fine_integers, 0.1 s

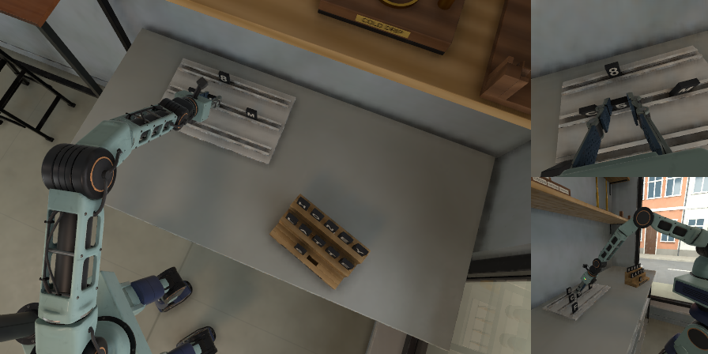R 569 537 80, 51 40 -76, 61 -79 0, 35. Base. Camera 408 -64 1147, 16 24 -96, 86 -51 1
56850,53678,8019,-26095,-8897,-9548,3464,0,0,0

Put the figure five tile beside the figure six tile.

56850,53682,8276,-26083,-8893,-9554,2581,-4,-2,0
